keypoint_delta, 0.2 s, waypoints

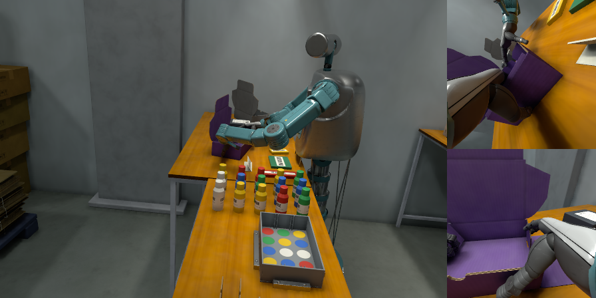R 146 604 1859, -53 73 -45, -72 -9 69, 96, tips 16 -28 114, 24 116 118, 3 122 116. L 42 635 1682, -19 93 31, -31 24 -92, 26, tips 15 -27 123, 21 -68 125, 4 -69 125. Base. Camera 658, 2 34 94, 100 -6 0

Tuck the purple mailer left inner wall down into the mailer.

R497506498505500499502504497t499497498i497507494m501502497 L497507496510493526493506478t503480494i499513497m500506498 B500500500
